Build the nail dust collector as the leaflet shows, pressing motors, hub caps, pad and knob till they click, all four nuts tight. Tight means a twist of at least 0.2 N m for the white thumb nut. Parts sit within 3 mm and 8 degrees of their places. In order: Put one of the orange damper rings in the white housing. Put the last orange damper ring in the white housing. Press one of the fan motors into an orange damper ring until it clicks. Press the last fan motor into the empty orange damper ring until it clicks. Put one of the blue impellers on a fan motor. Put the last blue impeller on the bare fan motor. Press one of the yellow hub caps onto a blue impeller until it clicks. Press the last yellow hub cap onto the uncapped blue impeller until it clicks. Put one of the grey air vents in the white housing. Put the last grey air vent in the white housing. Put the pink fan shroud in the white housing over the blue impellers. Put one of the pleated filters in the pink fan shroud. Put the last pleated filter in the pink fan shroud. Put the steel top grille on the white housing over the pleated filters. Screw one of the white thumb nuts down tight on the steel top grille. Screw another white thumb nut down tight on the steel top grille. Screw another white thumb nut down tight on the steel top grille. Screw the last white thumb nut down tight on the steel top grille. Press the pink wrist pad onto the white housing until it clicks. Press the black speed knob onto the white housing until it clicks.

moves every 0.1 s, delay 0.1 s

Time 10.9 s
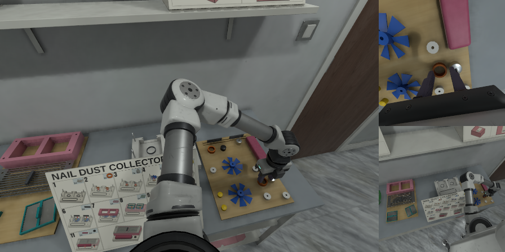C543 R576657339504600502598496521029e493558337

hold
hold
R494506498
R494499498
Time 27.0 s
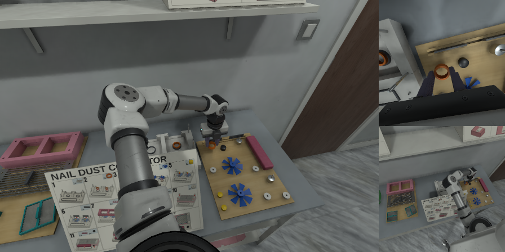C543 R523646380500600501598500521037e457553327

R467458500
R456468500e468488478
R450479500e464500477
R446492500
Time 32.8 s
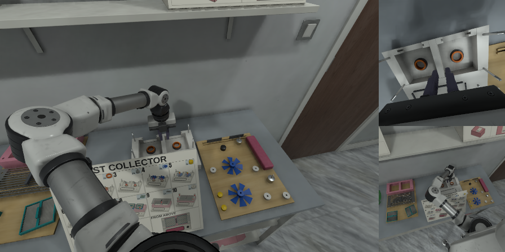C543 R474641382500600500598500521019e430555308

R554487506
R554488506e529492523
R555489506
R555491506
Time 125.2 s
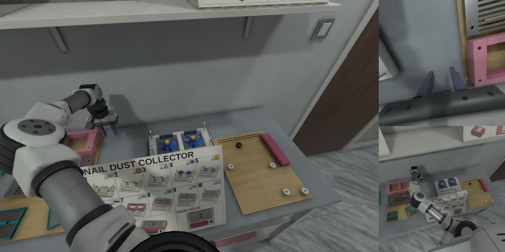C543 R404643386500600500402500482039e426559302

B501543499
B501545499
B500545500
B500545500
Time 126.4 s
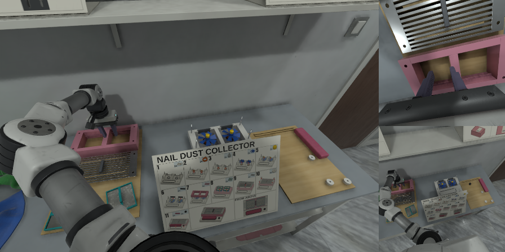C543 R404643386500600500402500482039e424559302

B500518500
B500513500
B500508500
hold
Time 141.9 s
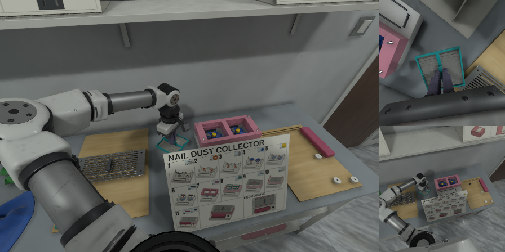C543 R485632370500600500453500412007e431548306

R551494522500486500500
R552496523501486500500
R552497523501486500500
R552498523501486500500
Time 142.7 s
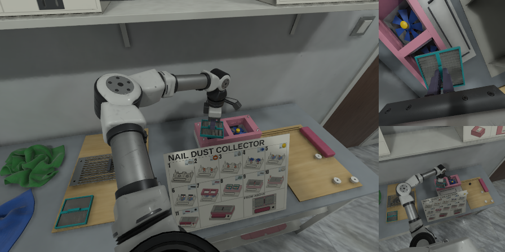C543 R529629389500600499493499400007e467551330

R553498523501486500500
R552498522500486500500
R548503521501487500500
R542509518501489500500
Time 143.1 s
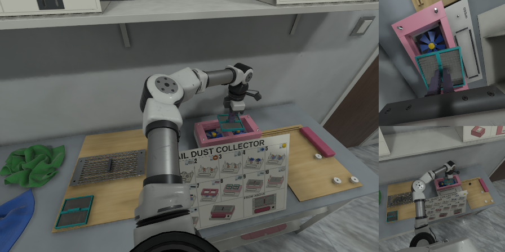C543 R550628399500600499513499401007e490557336

R526516512501493500500
R510518505
R500513502
R500507500
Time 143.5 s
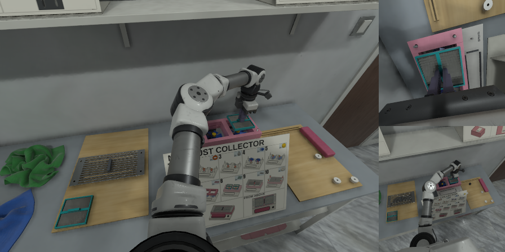C543 R560635402500600500522500402007e499563337

hold
hold
hold
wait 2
R500505500
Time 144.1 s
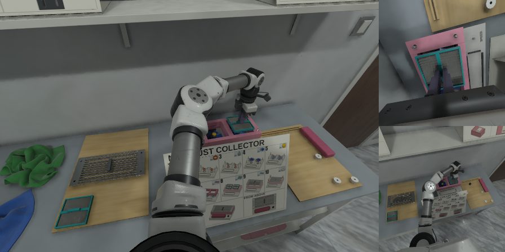C543 R560636403500600500521500402007e499563337

R501510500
R501510500500499500500
R501507501
R500505500
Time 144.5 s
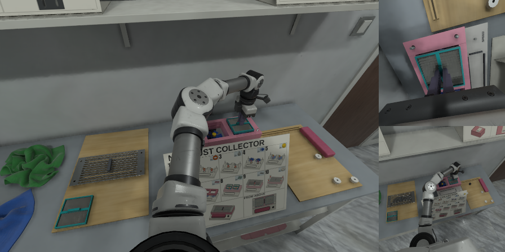C543 R560639403500600500522500403007e500565337

R500505500
hold
hold
R500500500
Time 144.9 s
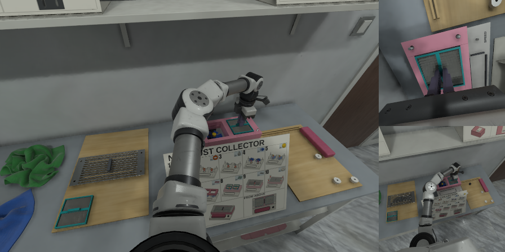C543 R560640403500600500522500403007e500565337

hold
R500501500
R500506500
R500510500
R500511500
R500507500500500500511
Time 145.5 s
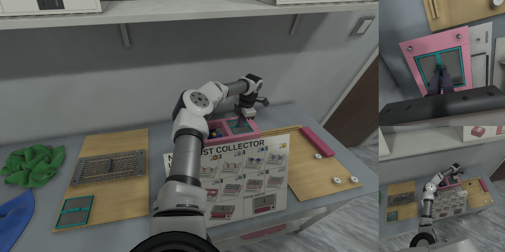C543 R560643403500600500522500403007e500567337

R500504500
hold
hold
hold
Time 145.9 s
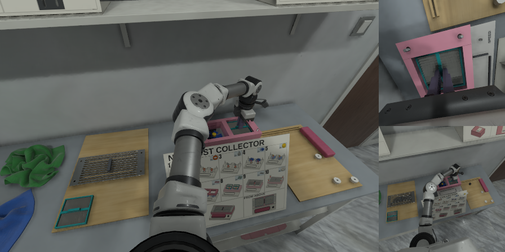C543 R560645403500600500522500403018e500568337

hold
hold
hold
R499490500
R497480499
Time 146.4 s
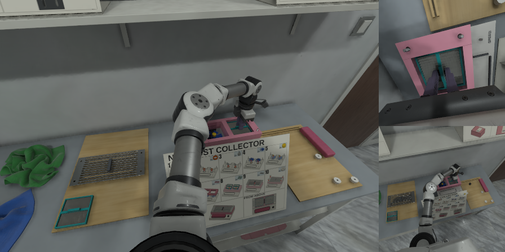C543 R560644403500600500522500403018e500567337

R485475494
R472478487500501500504
R459486483
R452494479
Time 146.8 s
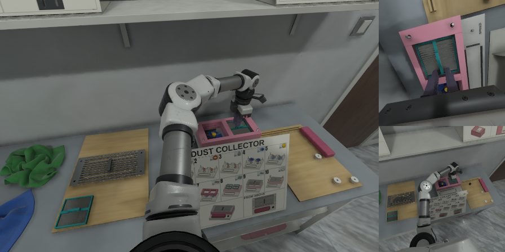C543 R550635398500600501522501402018e486558336

R449499478
R449499477
R449499478499501500500
R448500478
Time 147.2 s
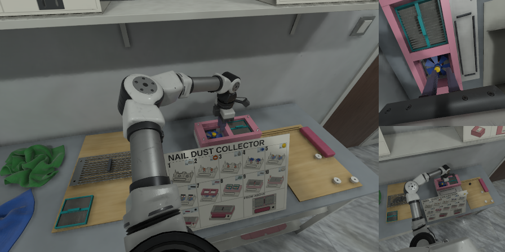C543 R529634389500600501521501402022e465551329

R448500478
R449500477
R450501478499501500500e459494474
R450504478
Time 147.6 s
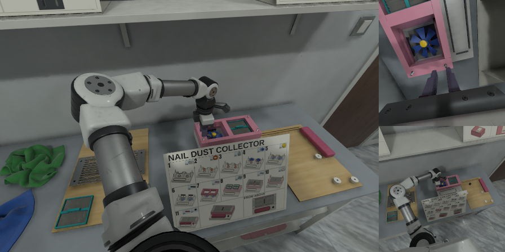C543 R507634380500600501520501402022e447547319

R450505478
R449505478
R449505479500501500500
R450506479e466506466
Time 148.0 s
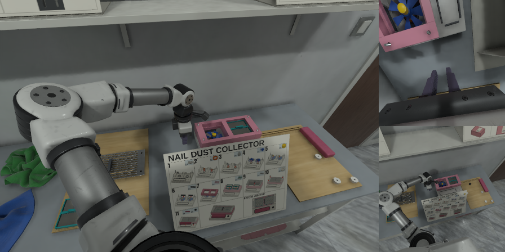C543 R486637371500600501519500402022e432545306

R451506478e465514464
R450506478e469511463
R450506479
R450506478499501500500
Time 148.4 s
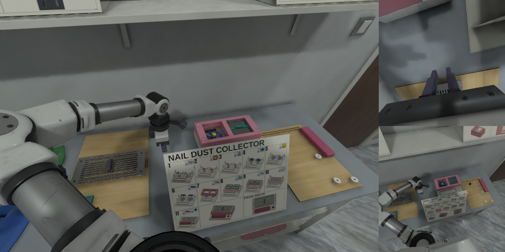C543 R465639362500600501519501402022e419549290

R450506477
R450506477500501500500
R452505475
R453505473
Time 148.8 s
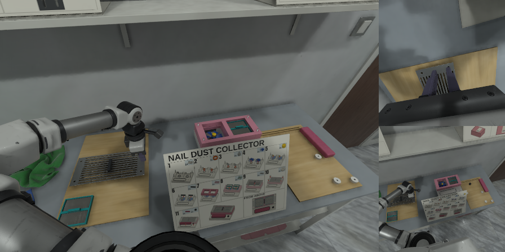C543 R445642352500600500517500402022e412549274

R454506470
R456506468
R458506467500501500500
R458505466
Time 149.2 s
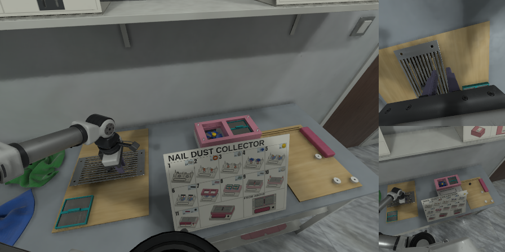C543 R426644339500600500517500401022e408549257

R458506465
R458506464
R459506464
R459505465500501500500e501506465
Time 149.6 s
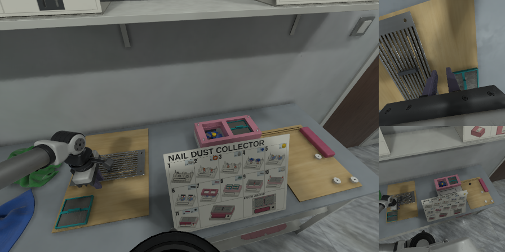C543 R409646324500600500516500401022e408549241

R460505467e502507468
R463505469e503505472
R471504475e502505481
R480503483
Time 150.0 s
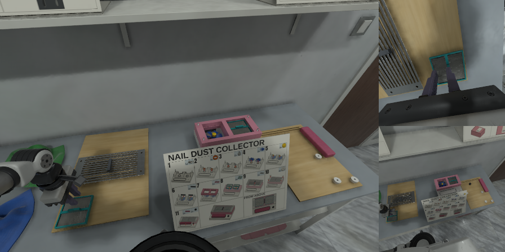C543 R394648311501600500515500401022e409552230

R490502491
hold
hold
hold
hold
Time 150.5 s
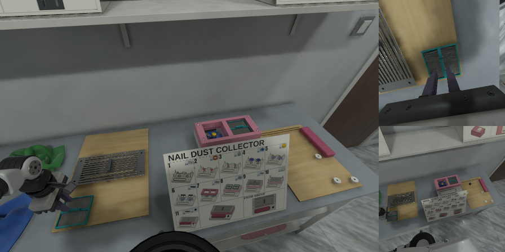C543 R391649308500600500515500401022e409552228

R501507499
R501514498
R502519498
R501519499
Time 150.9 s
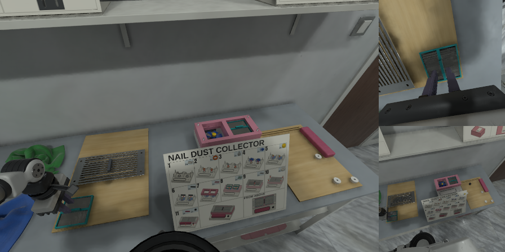C543 R392653308500600500515500401022e408555228

R501517499
R500514500
R501509500
hold
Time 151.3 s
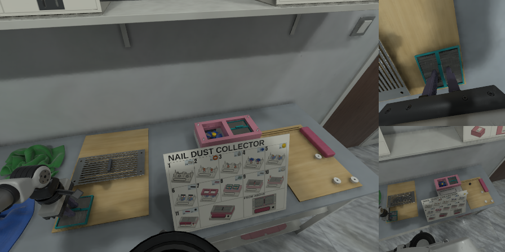C543 R392659308500600500516500401022e408558229

hold
R499499500500500500478
hold
hold
hold
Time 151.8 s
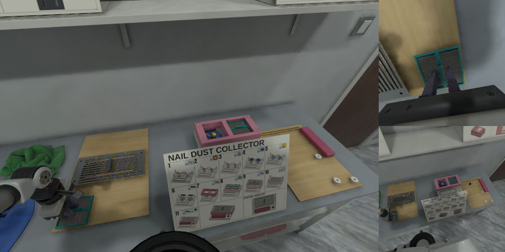C543 R392659307500600500516500401018e407558229

hold
hold
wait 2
R500490500
R501479501
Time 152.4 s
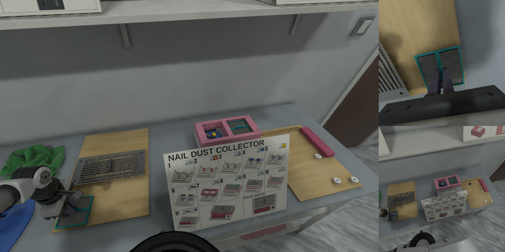C543 R392658307500600500515500401007e408557229

R505467505
R512463510
R524471521
R535485531
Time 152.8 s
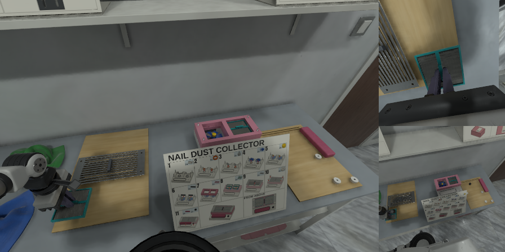C543 R397645312500600500516500401007e409549231

R541493536500499500500
R542494537
R542494537
R541494536
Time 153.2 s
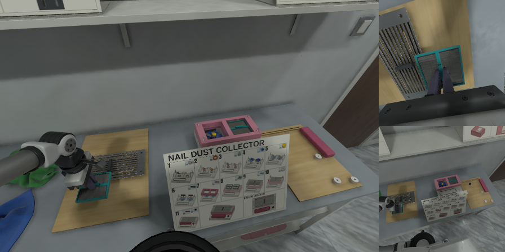C543 R414642328500600500517500401007e409547245

R541494536500499500500e501500539
R542493536e502504540
R543494536e500515538
R543494535e503515540
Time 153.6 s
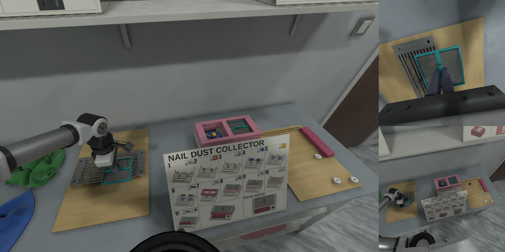C543 R432639343500600500518500402007e409549261

R544494533e507508541
R546493530500499500500
R548494528
R548494527
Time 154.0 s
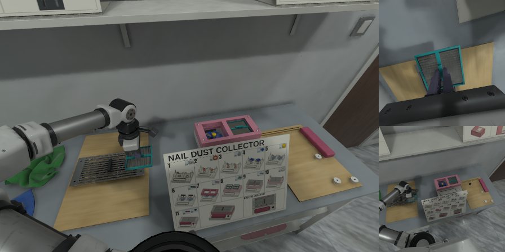C543 R448637354500600500518500402007e412551274

R548494526
R549493525
R549493525500499500500
R549494525
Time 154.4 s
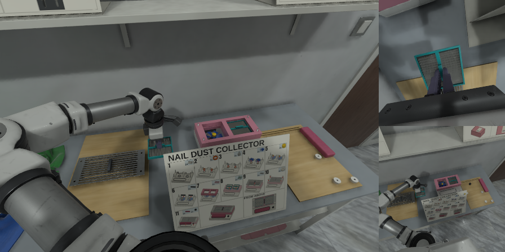C543 R469634365500600500519500402007e419550291

R549494525
R550494525501499500500
R550494525
R549494525
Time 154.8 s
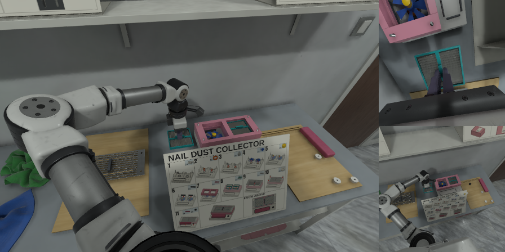C543 R489632376500600500520500402007e431550307

R549494525
R549495525e538509530
R549495525500499500500
R549496525
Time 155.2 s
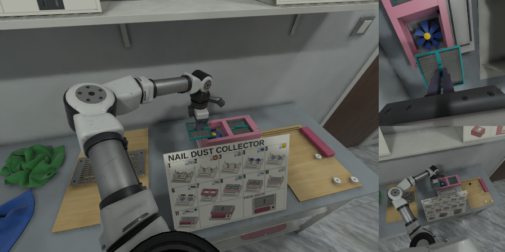C543 R512629388500600500521500402007e451553324

R545502523e544504522
R539509519
R523515512
R509517505
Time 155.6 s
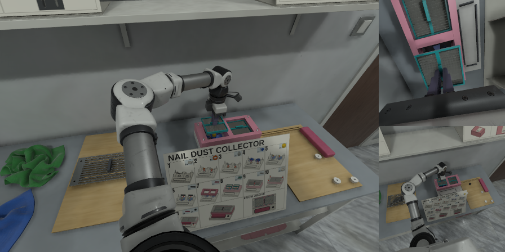C543 R527631395500600499521499402007e464555330

R500513502
R499506500
hold
hold
